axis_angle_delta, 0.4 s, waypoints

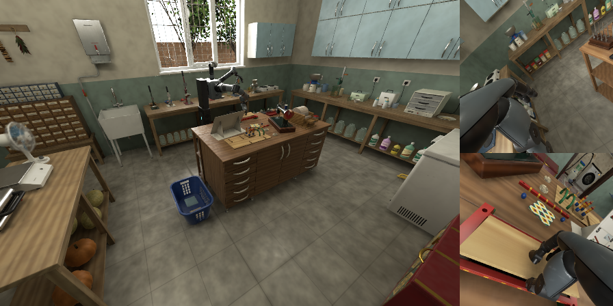R 344 -392 86, 0 17 -99, -22 -96 -16, 12, tips 17 27 123, 25 66 124, 6 45 63, -14 43 56. L 618 174 410, 0 0 -100, -100 0 0, 96, tips 17 13 122, 29 -106 123, 6 -107 125, -18 -107 121. Base. Camera -999 -2328 895, 41 74 -53, 87 -50 -2

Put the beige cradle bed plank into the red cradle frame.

right position: 0.0 -0.1 -0.8; rotation: -0.95 -0.25 -0.20 0.1; gripper: 0.0; thumb: 0.6 2.7 -0.9; index: -0.2 -2.6 -1.1; middle: 0.0 0.0 0.0; ring: 0.0 0.0 0.0
left position: 0.0 0.0 0.0
base: 0.0 0.0 0.0
